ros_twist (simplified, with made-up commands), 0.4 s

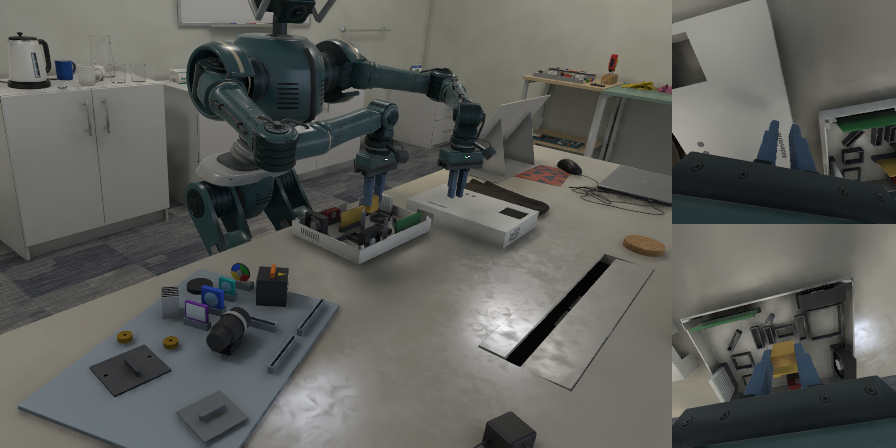R 383 -12 114, -1 1 -100, -3 -100 -1, 29. L 483 226 104, 1 1 -100, -44 -90 -1, 16. Base. Camera 1093 -1048 578, -57 72 -40, 76 64 7

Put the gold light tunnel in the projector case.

right_twist: {linear: {x: 0.001, y: -0.004, z: -0.016}, angular: {x: -0.01, y: -0.02, z: 0.00}}
right_gripper: {position: 0.025}
left_twist: {linear: {x: 0.000, y: 0.000, z: 0.000}, angular: {x: 0.00, y: 0.00, z: 0.00}}
left_gripper: {position: 0.016}
cmd_vel: {linear: {x: 0.000, y: 0.000}, angular: {z: 0.000}}
